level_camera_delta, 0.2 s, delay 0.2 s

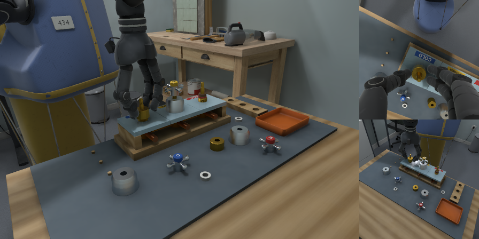R -103 228 567, 0 100 0, 52 0 85, 37, tips 0 -30 177, 15 29 178, -15 29 178. Camera 1165, -1 43 90, 100 3 0

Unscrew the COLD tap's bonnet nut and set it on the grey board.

R500503501500590500499t500500500i500500500m500500500
